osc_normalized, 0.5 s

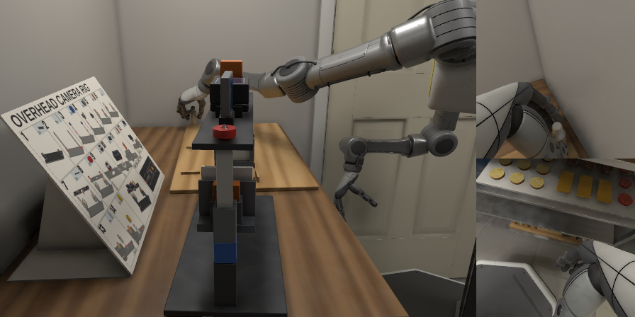R 300 -21 556, -62 1 -78, 73 36 -58, 104, tips 9 -10 133, 25 112 135, 7 113 135, -11 113 131. L 931 106 853, 22 -38 -90, -86 -51 0, 28, tips 15 -28 134, 26 -73 136, 7 -72 136, -11 -44 71. Base. Camera 7 1220 1177, 51 -79 -33, -84 -54 0

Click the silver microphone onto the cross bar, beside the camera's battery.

[0.000, 0.000, 0.000, 0.000, 0.000, 0.000, -1.00, 0.000, 0.000, 0.000, 0.000, 0.000, 0.000, 0.000, 0.000, 0.000, 0.000, 0.000, 0.000, -0.001, -0.001, -0.013, 0.000, 0.000, 0.000, 0.96, 0.002, -0.019, 0.001, 0.000, 0.060, 0.001, 0.000, 0.041, -0.001, 0.000, 0.000, 0.000, 0.000, 0.000, 0.000]
